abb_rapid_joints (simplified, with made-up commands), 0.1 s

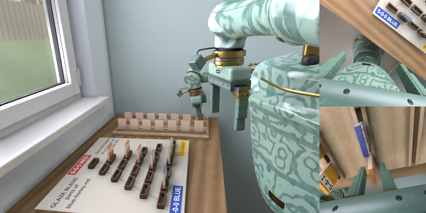R joints 106 137 -96 125 -133 120 -26, 137 -547 57, -14 8 -99, -45 -89 0, 28. L joints 139 11 -86 109 -87 107 -120, 328 -15 275, 0 0 -100, -7 -100 0, 110. Torso joints 229. Base. Camera 611 428 466, -25 -92 -31, -96 28 -4
T_ROB_R: MoveAbsJ [106.2,137.3,-95.7,125.3,-132.6,120.5,-25.9], v10, fine, tool0;
T_ROB_R: g_MoveTo 28.4;
T_ROB_L: MoveAbsJ [139.5,11.3,-85.9,109.3,-86.6,107.1,-119.6], v10, fine, tool0;
T_ROB_L: g_MoveTo 110.0;
Set_torso [229.4];
Set_base [0.0,0.0,0.0];

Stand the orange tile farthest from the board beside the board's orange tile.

T_ROB_R: MoveAbsJ [106.4,137.0,-96.6,125.1,-132.9,119.9,-25.3], v50, fine, tool0;
Set_base [0.0,0.1,0.0];
